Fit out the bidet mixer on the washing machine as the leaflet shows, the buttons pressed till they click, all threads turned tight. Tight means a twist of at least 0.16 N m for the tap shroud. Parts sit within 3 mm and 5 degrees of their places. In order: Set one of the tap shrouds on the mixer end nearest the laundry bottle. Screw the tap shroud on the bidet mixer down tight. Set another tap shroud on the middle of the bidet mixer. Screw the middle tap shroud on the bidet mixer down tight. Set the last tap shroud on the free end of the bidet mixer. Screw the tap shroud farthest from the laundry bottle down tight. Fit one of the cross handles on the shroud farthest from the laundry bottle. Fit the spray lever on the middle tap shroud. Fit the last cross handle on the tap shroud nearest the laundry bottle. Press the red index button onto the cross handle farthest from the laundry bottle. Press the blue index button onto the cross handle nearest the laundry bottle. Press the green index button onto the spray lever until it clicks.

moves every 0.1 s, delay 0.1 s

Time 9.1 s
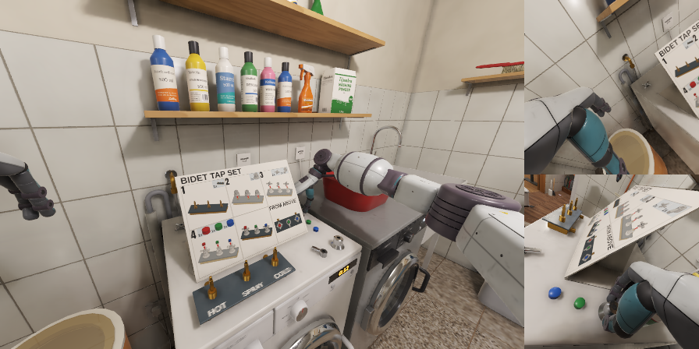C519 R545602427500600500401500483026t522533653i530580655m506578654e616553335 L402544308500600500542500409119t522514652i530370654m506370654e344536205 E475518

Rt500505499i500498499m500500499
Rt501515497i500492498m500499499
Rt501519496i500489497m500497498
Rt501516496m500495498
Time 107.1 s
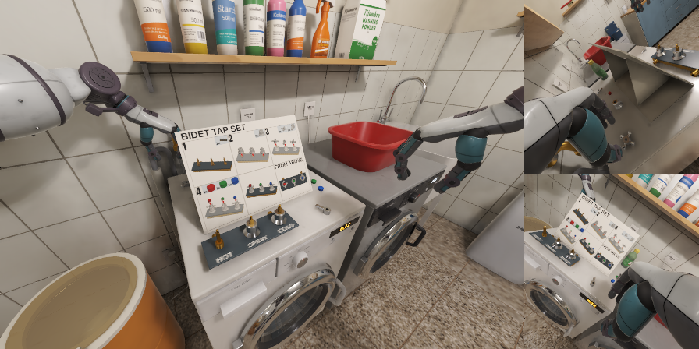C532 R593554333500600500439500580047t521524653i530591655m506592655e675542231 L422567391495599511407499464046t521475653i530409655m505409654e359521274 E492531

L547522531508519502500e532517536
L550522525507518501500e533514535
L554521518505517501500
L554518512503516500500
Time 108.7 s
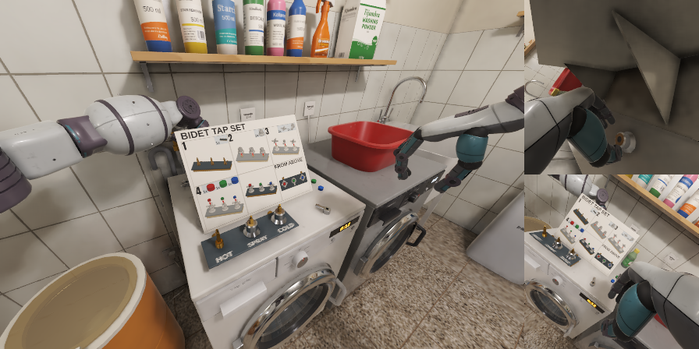C532 R593554333500600500439499580047t521524653i530591655m506592655e675542231 L465589408502597524401499511046t521475653i530409655m505409654e389535303 E492531

L498519501
L499516500
L500512500
hold
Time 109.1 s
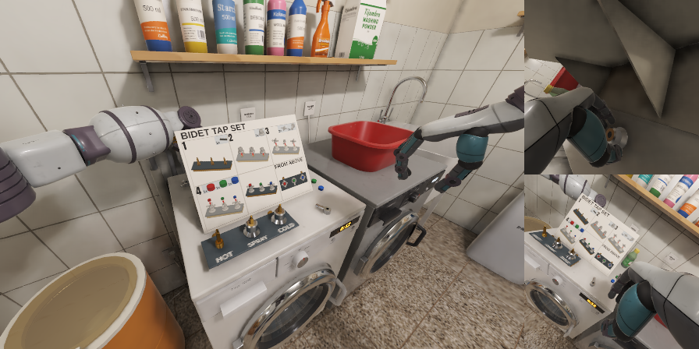C532 R593554333500600500439500580047t521524653i530591655m506592655e675542231 L464596408503597524401500512046t521475653i530409655m505409654e389539303 E492531

L500502500
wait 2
Lt500497500i500504500m500503500
Lt500495500i500506500m500504500
Lm500504500
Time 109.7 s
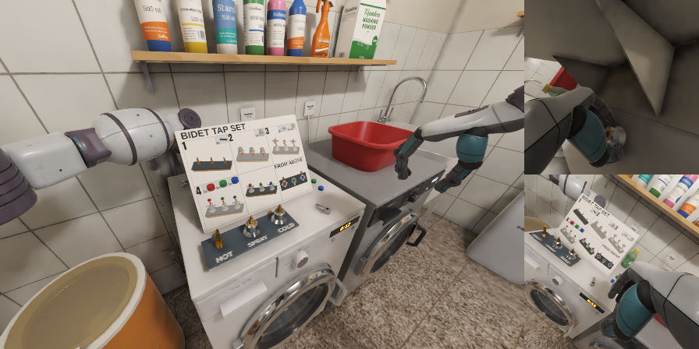C532 R593554333500600500439499580047t521524653i530591655m506592655e675542231 L464597408503597524401500512044t521475653i530410655m506410654e389540303 E492531

Lt500496500i500506500m500504500
Lt500496500i500506500m500504500
Lt500496500i500506500m500504500
Lt500496500i500506500m500504500
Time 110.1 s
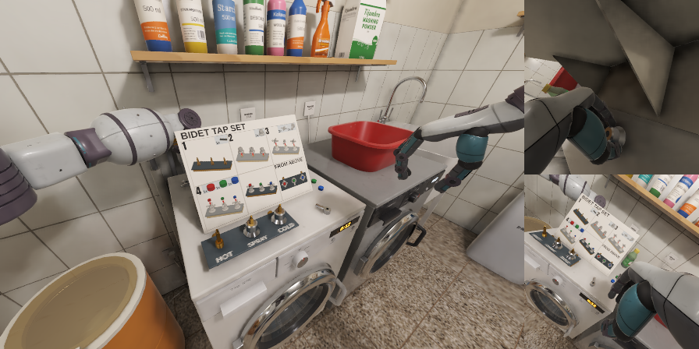C532 R593554333500600500439500580047t521524653i530591655m506592655e675542231 L464597408503597524401500512032t521469653i530418655m506415654e389540303 E492531

Lt500501500i500501500m500504500
Lm500504500
Lm500504500
Lm500504500
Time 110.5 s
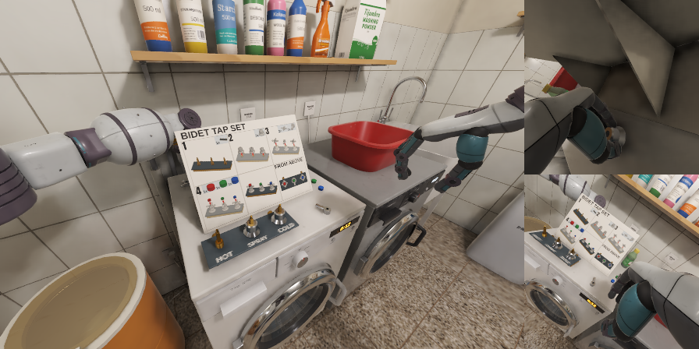C532 R593554333500600500439500580047t521524653i530591655m506592655e675542231 L464597408503597524401500512029t521469653i530420655m506420654e389540303 E492531

Lm500505500
Lm500505500
Lt500498500i500502500m500499500
Lt501490498i500506498m500500499
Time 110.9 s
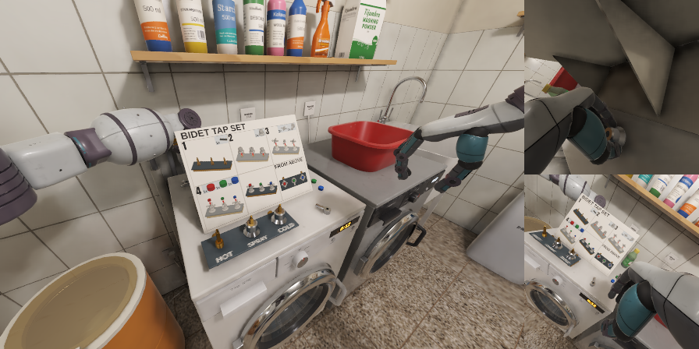C532 R593554333500600500439500580047t521524653i530591655m506592655e675542231 L464597408503597524401500512027t521470653i530420655m506425655e389540303 E492531

Lt501486498i500508498m500502499
L500496500500500501500t501488498
L501487500t501488498i500509498m501504499
L499482498500499501500t501487497i500511497m501505498
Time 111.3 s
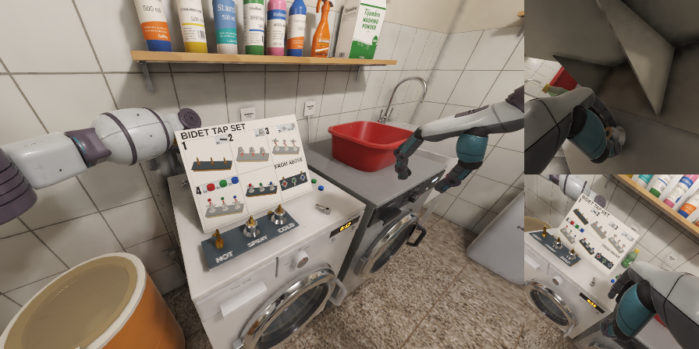C532 R593554333500600500439500580047t521524653i530591655m506592655e675542231 L464597408503597524401500512023t521467653i530421655m505425654e389539303 E492531

L495483495500496500500t501484496i499513496
L488488491500493500500t502482495i499514496m500506498e482488487
L482491487500489500500t502479494i499515495m500506497e475486482
L473492480500484500500t502477493i499517494m500507497e463487471
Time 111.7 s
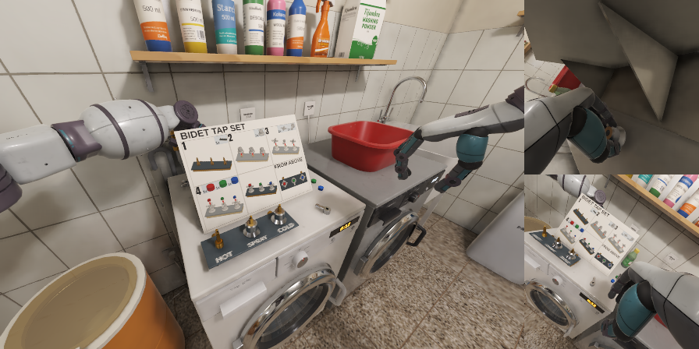C532 R593554333499600500439499580047t521524653i530591655m506592655e675542231 L462590406501597524400499507022t521466653i530421655m506425654e385535300 E492531

L464493472500478499500e454484461
L457492467500473499500e450478451
L453491464501471500500e453477447
L452491462500470500500e458479446
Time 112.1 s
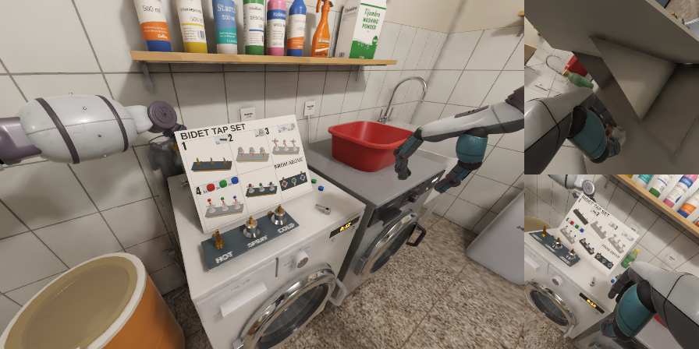C532 R593554333499600500439499580047t521524653i530591655m506592655e675542231 L447587395493597523403499475022t521466653i529421655m505426654e367527284 E492531

L452490462500469500500e463479445
L459492463500469500500e472481452
L473492466500469500500e478489460
L484493468500469500500e483506472
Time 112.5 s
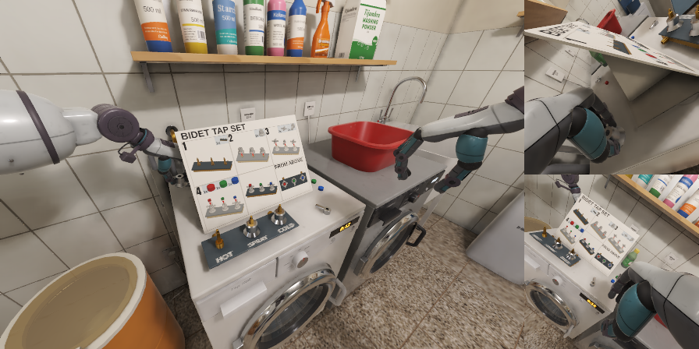C532 R593554333499600500439499580047t521524653i530591655m506592655e675542231 L427584379483597519424499435022t521466653i529421655m505426654e351519262 E492531

L494493468500467500500e488518484
L501492468500465500500e493520494
L505490467500464501500e499508502
L506490463499460501500e507493511
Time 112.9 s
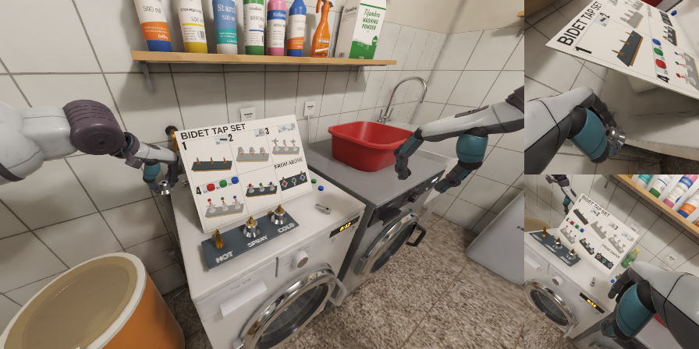C532 R593554333499600500439499580047t521524653i530591655m506592655e675542231 L423581364478597509463501407022t521466653i529421655m505426654e345524253 E492531

L509489461499457501500e513484519
L513489461499457501500e519480527
L520490462499458502500e527481538
L534490467498460502500e539478551
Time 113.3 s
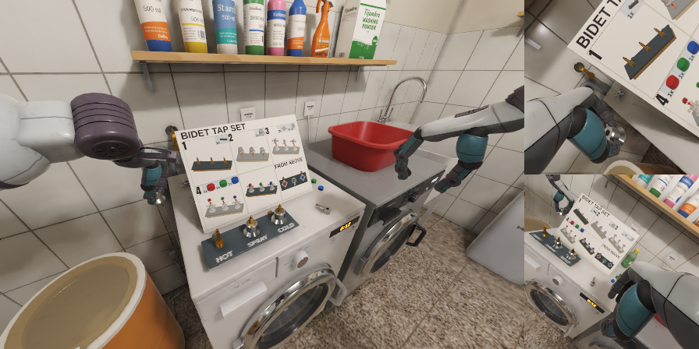C532 R593554333500600500439500580047t521524653i530591655m506592655e675542231 L426577347478597496523501403022t521466653i529421655m505426654e349520258 E492531

L547492472498464502500e552467557
L556492476498467502500e564447553
L559492477498468502500e572437545
L560491477498469501500e574446539
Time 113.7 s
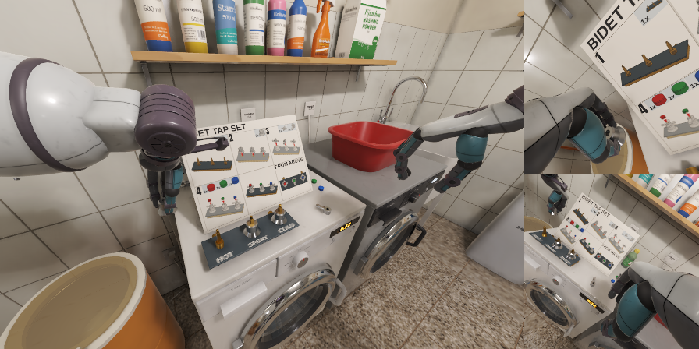C532 R593554333500600500439500580047t521524653i530591655m506592655e675542231 L444574333484597485570501428022t521466653i529421655m505426654e367506277 E492531

L558492478498470501500e570460533
L552493480497473500500e565464523
L544495483497477500500e553473516
L531497488498484500500
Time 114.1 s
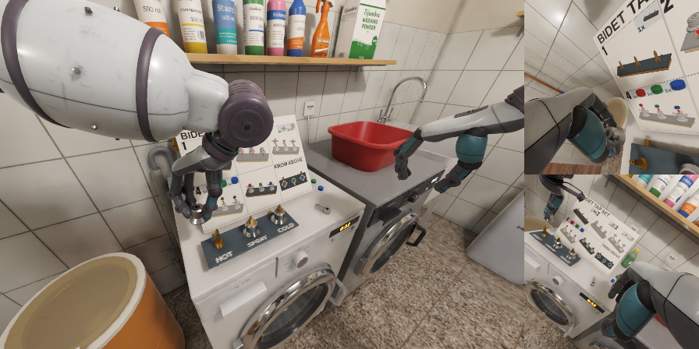C532 R593554333500600500439500580047t521524653i530591655m506592655e675542231 L467571324491597479594501465022t521466653i529421655m505426654e395486290 E492531

L520500493498491500500
L509501497498496500500
L503501499
hold
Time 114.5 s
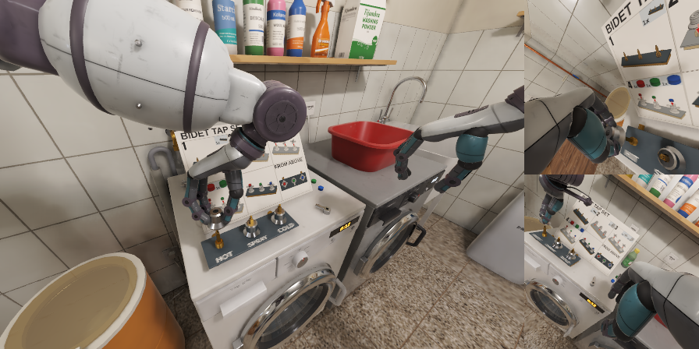C532 R593554333500600500439500580047t521524653i530591655m506592655e675542231 L476570321494597477598501481022t521466653i529421655m505426654e406483294 E492531

hold
L501499500500500499500
hold
L499504500
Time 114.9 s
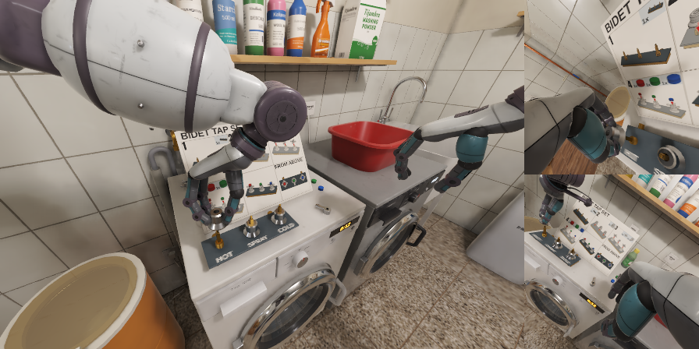C532 R593554333500600500439500580047t521524653i530591655m506592655e675542231 L476570320495597476598501481022t521466653i529421655m505426654e405483294 E492531

L498511501
L497517501500500499500
L498521501
L499523500
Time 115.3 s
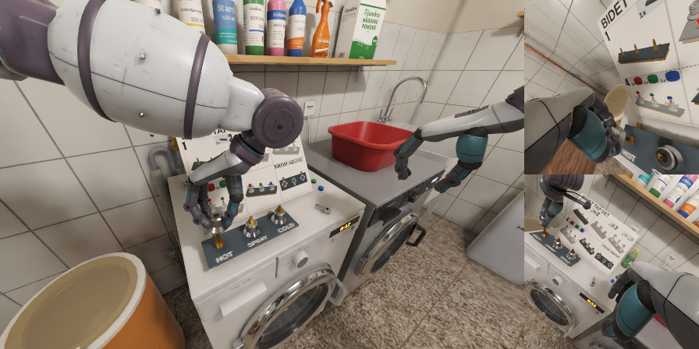C532 R593554333500600500439499580047t521524653i530591655m506592655e675542231 L476574321496597476598500481022t521466653i529421655m505426654e405485295 E492531

L500523500
L501520500
L501517500t504478494m501506498
L501515500
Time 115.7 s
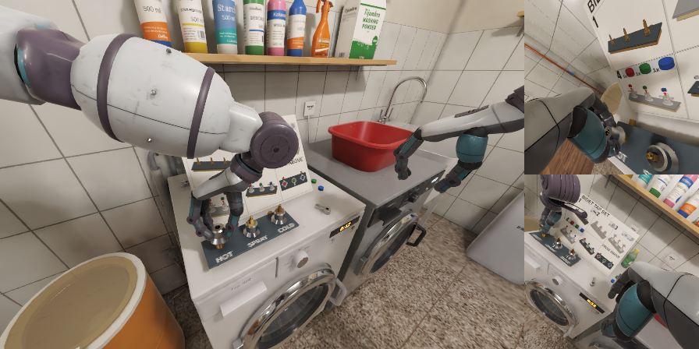C532 R593554333500600500439500580047t521524653i530591655m506592655e675542231 L475584321496597476598500481022t519465653i529421655m505425654e405491298 E492531

L501514501e504504504
L502509501
L502504501
L502501501500503500500
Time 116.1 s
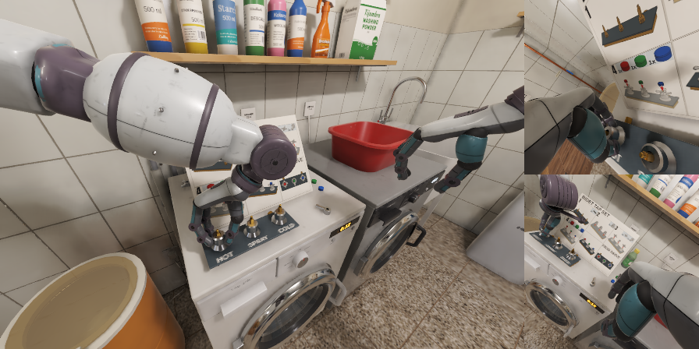C532 R593554333500600500439500580047t521524653i530591655m506592655e675542231 L475589321495597476598500481022t520465653i529421655m506425655e406493300 E492531

L502501501500508500500
L503501501500517499500
L504500501500527499500
L504500500500539499500e490496492
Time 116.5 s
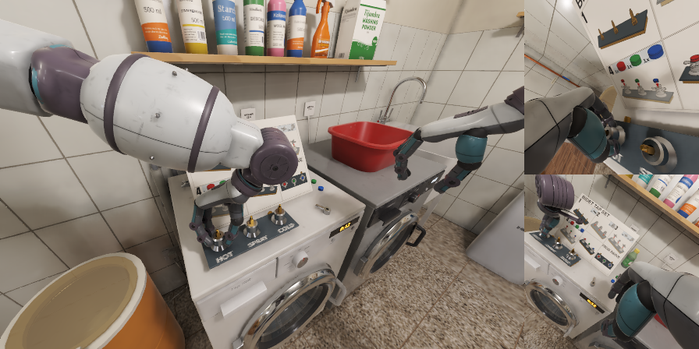C532 R593554333500600500439499580047t521524653i530591655m506592655e675542231 L475589321492597477595500469022t521465653i529421655m506425655e406492299 E492531

L505501499500549499500e480493486
L505500498500554499500e470496481
L504501497500556499500e455512479
L503501496500556498500e441527474
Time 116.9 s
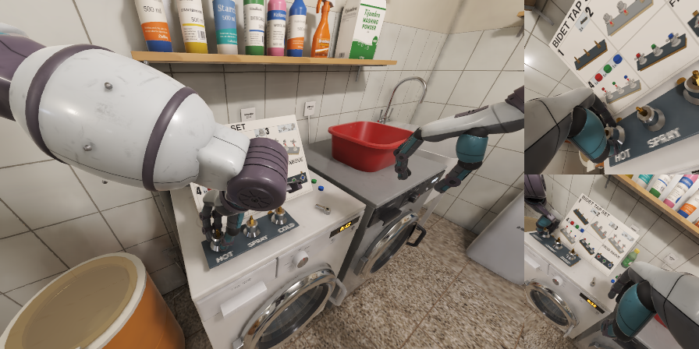C532 R593554333499600500439499580047t521524653i530591655m506592655e675542231 L475589320479597486555500417022t520465653i529421655m506425655e398490294 E492531

L502500495499556498500e436529465
L501500495499554499500e436523457
L500501495500551499500e441522453
L499501495500547498500e449521453
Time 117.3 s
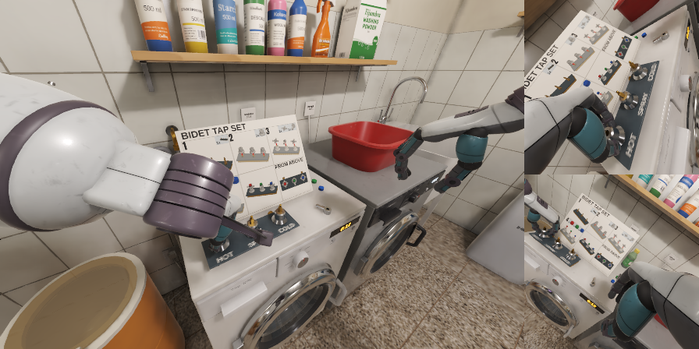C532 R594554333500600500439499580047t521524653i530591655m506592655e676542231 L476589320475597505477499403022t521466653i529421655m506425655e374499281 E492531

L499500496499542498500e460518459
L498501496498537499500e471513467
L498501496498535499500e479508473
L498501496499532499500e485505479
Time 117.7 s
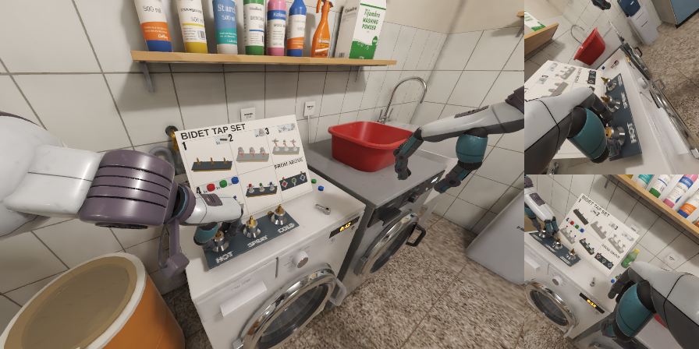C532 R593554333499600500439499580047t521524653i530591655m506592655e675542231 L476589319483597519425500434022t521465653i529421655m506425655e357506264 E492531

L497501497499528499500
L497501497499527499500e489516491
L498501497499527500500m500508496e489531498
L497501498499528500500e491539503
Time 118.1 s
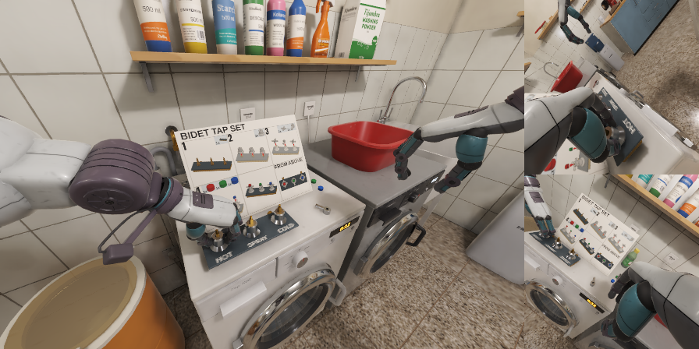C532 R593554333499600500439499580047t521524653i530591655m506592655e675542231 L475589319494597524404500473022t521465653i529421655m506425655e351510258 E492531

L497501498499530500500e493540506
L497501498499531500500
L496501498499532500500
L496501499499537501500
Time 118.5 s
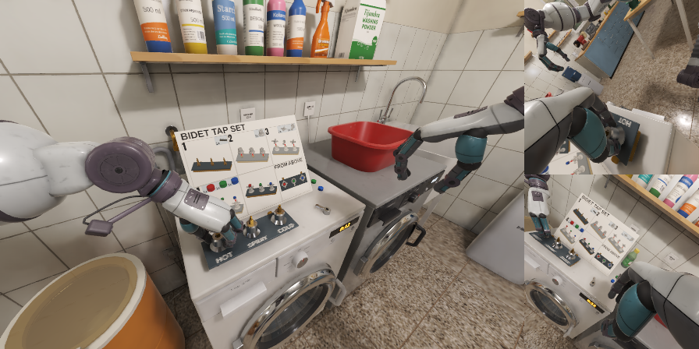C532 R593554333500600500439500580047t521524653i530591655m506592655e675542231 L475589319505597524401501515022t521465653i529421655m505425654e349525261 E492531

L496502500500541501500e515515527
L496502501500547501500e523510535
L496501501499552501500e532508543
L496502503499555501500e538504546
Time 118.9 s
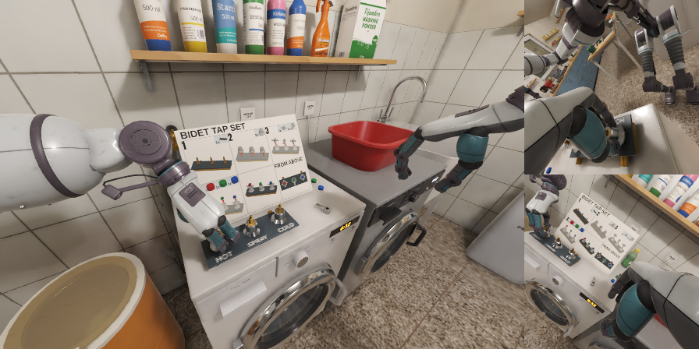C532 R593554333500600500439500580047t521524653i530591655m506592655e675542231 L474589319518597519427500568022t520465653i529421655m505425654e355531271 E492531

L497501503500556501500e541503545
L498501504501556502500e545492543
L499501504501555502500e544489538
L500501504501549502500e541492532
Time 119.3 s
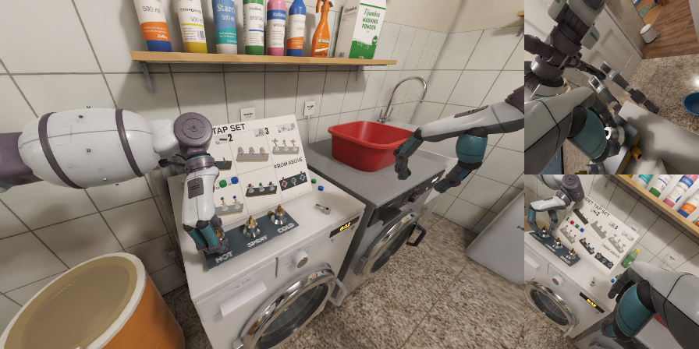C532 R593554333500600500439500580047t521524653i530591655m506592655e675542231 L474589320527596500500500600022t520465653i529421655m505425654e372532289 E492531

L500501504501540502500e532492523
L500501502501525502500e521487513
hold
hold
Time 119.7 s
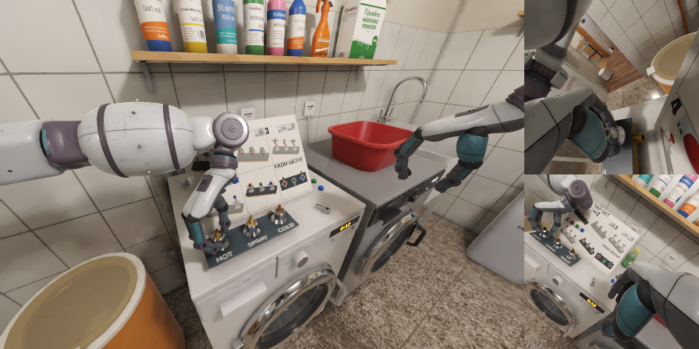C532 R593554333500600500439500580047t521524653i530591655m506592655e675542231 L474589320521597486555500584022t521466653i529421654m505426654e384529299 E492531

L499501501500500500500
hold
Lt503480494i500515495m501506497
Lt501491498i500507498m501503499
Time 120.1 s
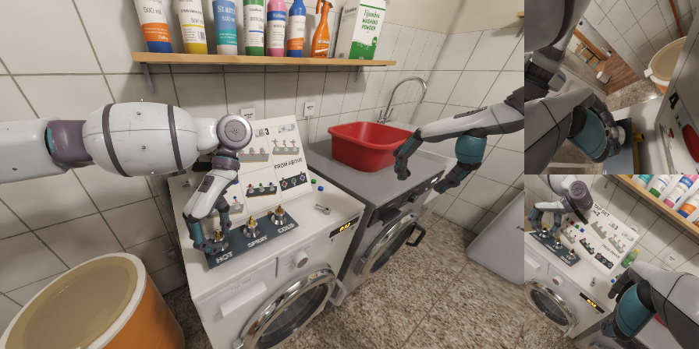C532 R593554333500600500439499580047t521524653i530591655m506592655e675542231 L474590320520597486556501583022t521466653i529421654m505426654e385528300 E492531

L499501501501499500500t500501500i499500500m499500500
L499501501501496500500i500499500m500499500
L499500501500492500500
L498500500500483500500t501500500i500499500m500499500
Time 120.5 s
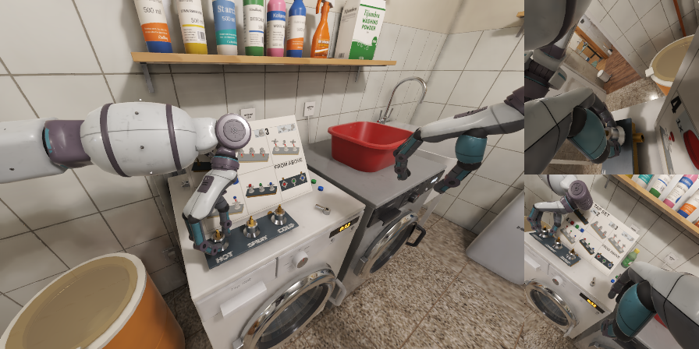C532 R593554333500600500439499580047t521524653i530591655m506592655e675542231 L474590320520597487553500585025t521468653i529419655m504424654e385528299 E492531

L498500499500472500500t501501500i500498500m500498500e479501485
L498500498500460499500t501504500i500495500m500495500e469499476
L499500497501450499500i501495500m501491500e461498467
L499499496500445499500t500501500i501496500
